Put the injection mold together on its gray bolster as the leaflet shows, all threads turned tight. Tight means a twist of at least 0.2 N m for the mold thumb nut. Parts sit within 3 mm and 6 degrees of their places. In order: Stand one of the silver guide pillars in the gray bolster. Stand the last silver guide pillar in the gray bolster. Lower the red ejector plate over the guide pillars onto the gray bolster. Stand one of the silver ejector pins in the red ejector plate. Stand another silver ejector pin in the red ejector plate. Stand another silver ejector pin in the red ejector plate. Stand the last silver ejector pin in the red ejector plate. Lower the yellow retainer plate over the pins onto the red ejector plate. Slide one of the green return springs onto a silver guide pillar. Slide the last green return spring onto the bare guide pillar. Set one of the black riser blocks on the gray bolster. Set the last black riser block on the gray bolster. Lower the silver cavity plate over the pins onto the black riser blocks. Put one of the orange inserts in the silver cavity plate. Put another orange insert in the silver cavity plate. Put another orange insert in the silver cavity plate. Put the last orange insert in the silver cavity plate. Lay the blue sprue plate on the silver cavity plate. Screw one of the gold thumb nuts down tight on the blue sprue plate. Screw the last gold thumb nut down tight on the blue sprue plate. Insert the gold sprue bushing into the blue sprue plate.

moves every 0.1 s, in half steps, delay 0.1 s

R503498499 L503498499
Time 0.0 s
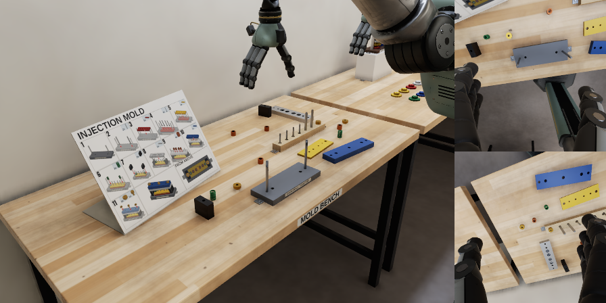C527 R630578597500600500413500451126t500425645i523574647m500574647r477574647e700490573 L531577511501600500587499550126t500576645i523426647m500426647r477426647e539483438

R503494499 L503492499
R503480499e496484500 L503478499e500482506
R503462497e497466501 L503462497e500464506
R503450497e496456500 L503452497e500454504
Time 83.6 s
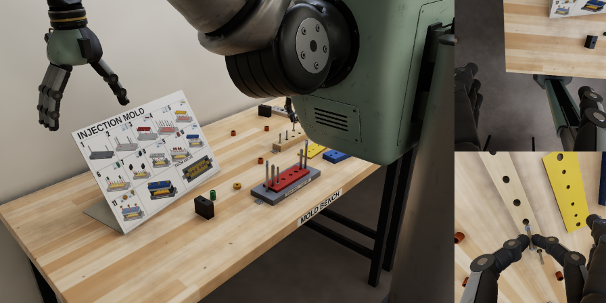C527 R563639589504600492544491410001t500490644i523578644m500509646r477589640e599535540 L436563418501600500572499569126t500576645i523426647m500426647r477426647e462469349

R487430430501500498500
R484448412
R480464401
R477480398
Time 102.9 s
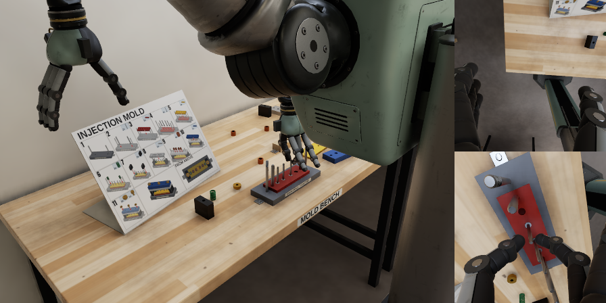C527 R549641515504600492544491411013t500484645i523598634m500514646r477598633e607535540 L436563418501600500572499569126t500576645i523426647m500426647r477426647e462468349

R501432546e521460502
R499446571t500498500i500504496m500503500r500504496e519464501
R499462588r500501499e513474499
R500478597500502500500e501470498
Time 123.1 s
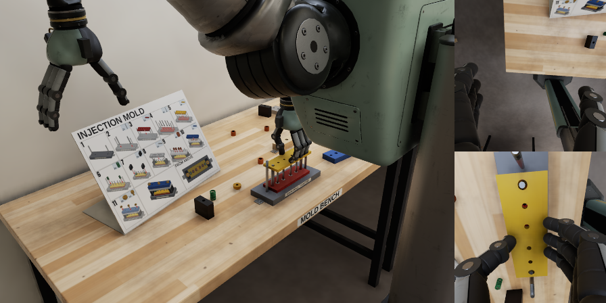C527 R546637511502600499569498427036t500472645i523525647m500525647r477525647e604532540 L436563418501600500572499569126t500576645i523426647m500426647r477426647e462469349

R503510499
hold
hold
R501518498
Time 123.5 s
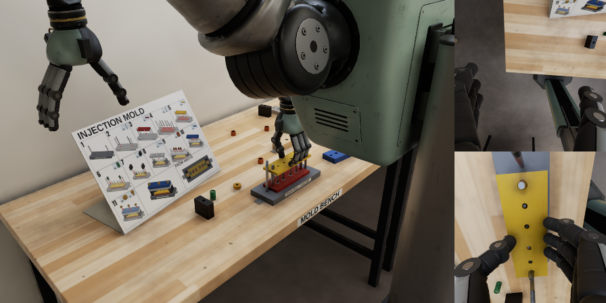C527 R546639511502600499569498427036t500472645i523525647m500525647r477525647e603533540 L436563418501600500572499569126t500576645i523426647m500426647r477426647e462469349

R501540498
R503550499
R502546501e488522497
R503532499e492514499
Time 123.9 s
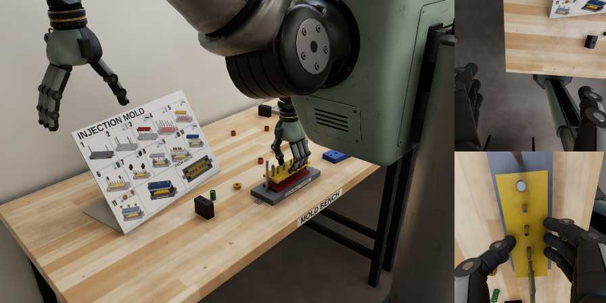C527 R546647511502600499569498427036t500472645i523525647m500525647r477525647e602537540 L436563418501600500572499569126t500576645i523426647m500426647r477426647e462469349

R503516499e498510499
Re498504499
R501500498
hold
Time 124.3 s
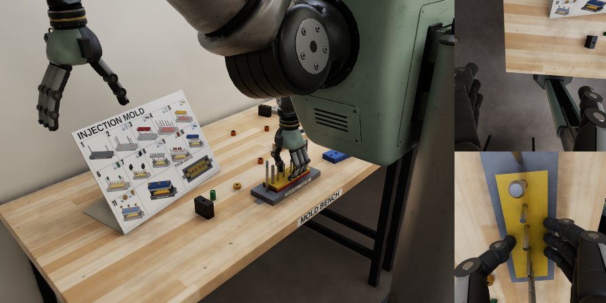C527 R547652511502600499569498427036t500472645i523525647m500525647r477525647e601540539 L436563418501600500572499569126t500576645i523426647m500426647r477426647e462469349

hold
Rt500520493i500493498m500487496r500492498
Rt500513498i500500501m500495500r500499501
Rt500494505i500528504m500512503r500528504
Rt500467505i500557496m500533503r500557496
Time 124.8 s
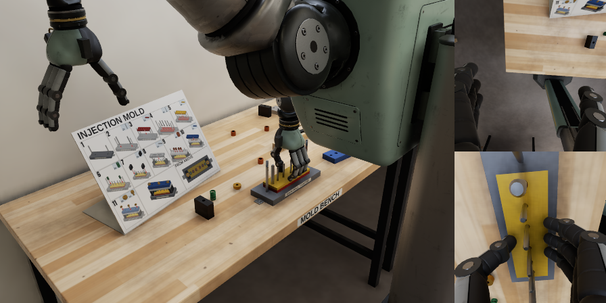C527 R546652511501600499569498427036t500473645i523527648m500526648r477527648e601540539 L436563418501600500572499569126t500576645i523426647m500426647r477426647e462469349

Rt500453500i500568483m500540500r500569483
Rt500458498i500550479m500532497r500550479
Rt500473494m500521495
Ri500511492m500511497r500511491
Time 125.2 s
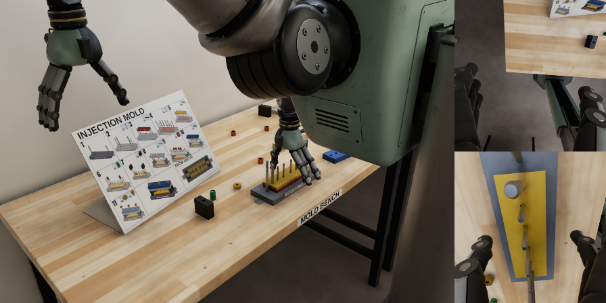C527 R547652511502600499569498427114t500434648i523596635m500565649r477596635e601540539 L436563418501600500572499569126t500576645i523426647m500426647r477426647e462469349

R503498499t500494498
R503494497t500498499m500499500r500502498
R501468498t500503499m500494500
R496440499t500507499m500491500
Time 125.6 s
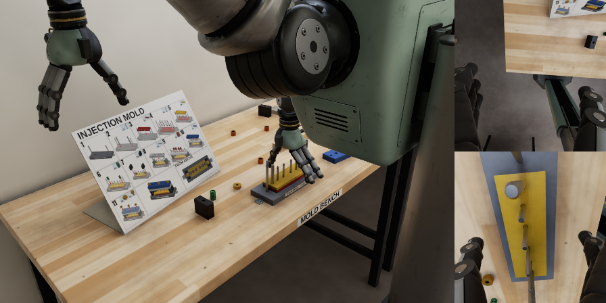C527 R547651511502600499569498427126t500426646i523601631m500571647r477602629e601540539 L436563418501600500572499569126t500576645i523426647m500426647r477426647e462469349

R485420494t500509499m500490499
R468410489t500510500m500490500e476450501
R447416483t500509500m500489500e450452497 Le499500504
R427434477t500507500m500489500e426460490
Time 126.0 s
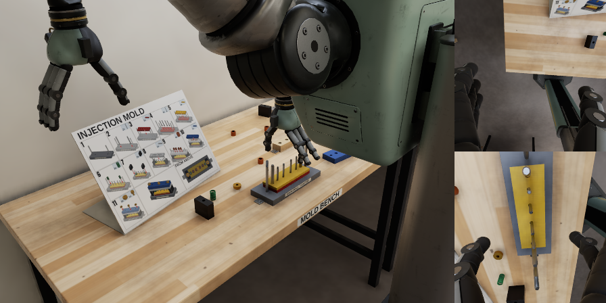C527 R541633510501600499569498427104t500437645i523601631m500559647r477602629e600531540 L437563418501600500572500569126t500576645i523426647m500426647r477426647e462469349

R412454471499502497500t500506500m500489500e402456480
R406472471t500507500m500489500e400464475
R400486470498502499500t500508499m500488500e402486469
R402498469t500508499m500488500e407506464
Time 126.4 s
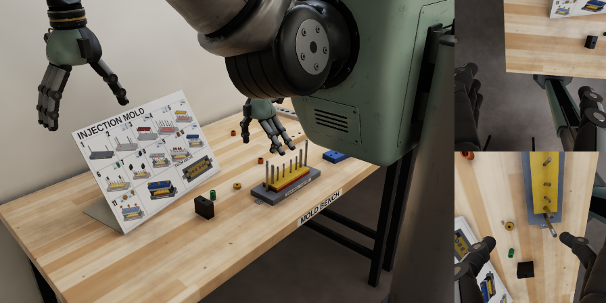C527 R521624504502600498568497427083t500444645i523601631m500545647r477602629e581522536 L436563418501600500572499569126t500576645i523426647m500426647r477426647e462469349

R402510469500502500500t500509500m500488500e405512457
R406524471500504500500t500509500m500488500
R414542474t500509500m500488500
R425560476t500509500m500495500
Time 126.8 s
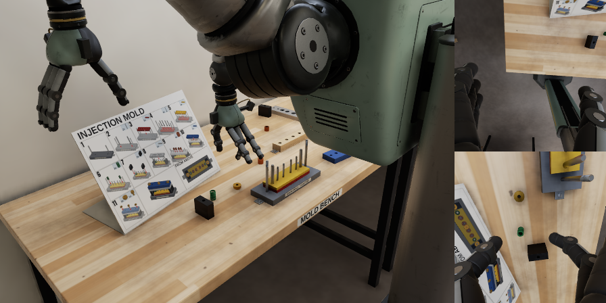C527 R499628498503600497566496425059t500454645i523601631m500531647r477602629e560524527 L436563418501600500572499569126t500576645i523426647m500426647r477426647e462468349

R447580483499500502500t500509500m500495500
R469590492t500510500
R488580497t500511500
R500558500t500512500
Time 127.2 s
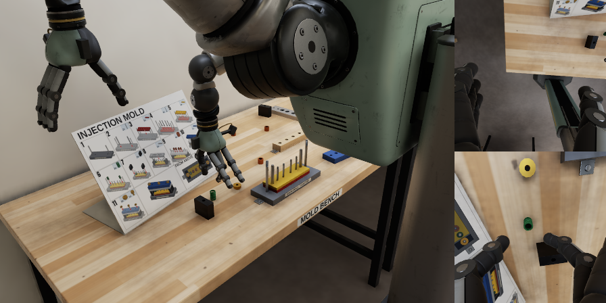C527 R488646495504600497566495425043t500464645i523601631m500525647r477602629e547536517 L436563418501600500572499569126t500576645i523426647m500426647r477426647e462468349

R504530500t500505499i500501499m500490498r500499501
Rt500501500i500502498m500499500r500501500
Rt500502500m500501500
Rt500503500
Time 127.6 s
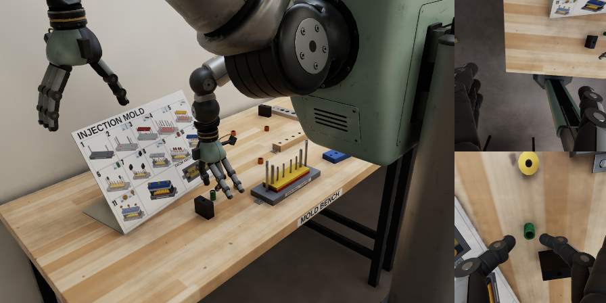C527 R488652495503600497566496425032t500471645i523601631m500521646r477603629e546541516 L436563418501600500572499569126t500576645i523426647m500426647r477426647e462468349

R502498501
hold
R503502499498502499500
R503508497t500501500
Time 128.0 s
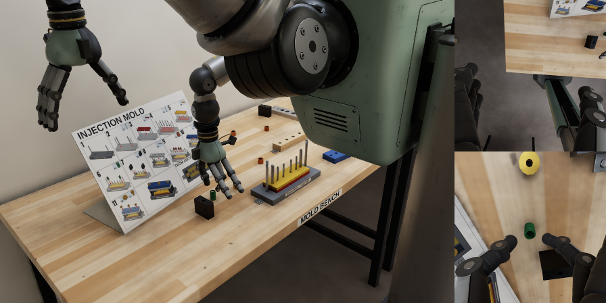C527 R488652495503600497566496425032t500473645i523601631m500523646r477601630e546541516 L436563418501600500572499569126t500576645i523426647m500426647r477426647e462468349

R503512497498502499500
R503516499
R503520499
R504520500
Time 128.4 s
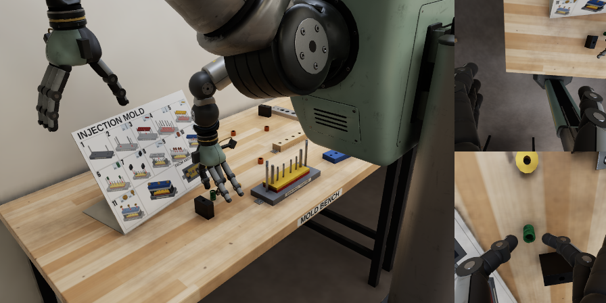C527 R488655494504600496565494424032t500474645i523601631m500523646r477601630e546543515 L436563418501600500572499569126t500576645i523426647m500426647r477426647e462468349

R502514501
R503506499
hold
Rt500502500i500502498m500499500
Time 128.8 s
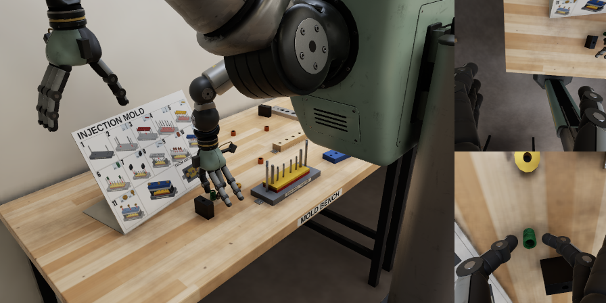C527 R488658494504600496565494424032t500474645i523601631m500523646r477601630e545546514 L436563418501600500572499569126t500576645i523426647m500426647r477426647e462468349

Rt500505500m500495500
hold
Rt500505500m500495500
Rt500505500m500495500
Rt500505500m500495500
